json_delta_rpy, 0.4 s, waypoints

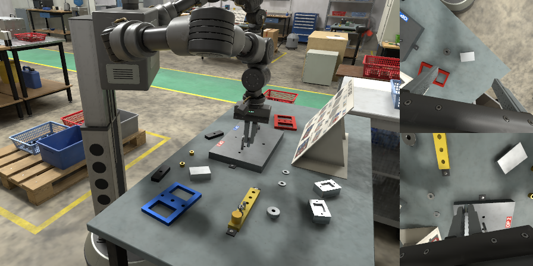R 489 -349 992, 0 0 -100, -95 31 0, 9. L 585 271 1125, 0 0 -100, 0 100 0, 110. Base. Camera 309 -1200 1422, 2 90 -44, 100 0 3

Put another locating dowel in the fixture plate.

{"right": {"position": {"x": 15.9, "y": 137.8, "z": -15.3}, "rotation": {"roll": 0.2, "pitch": 0.0, "yaw": 0.0}, "grip": 0.00}, "left": {"position": {"x": 0.3, "y": 0.5, "z": -0.3}}, "base": {"forward": 0.1, "left": 0.0, "turn_left": 0.0}}
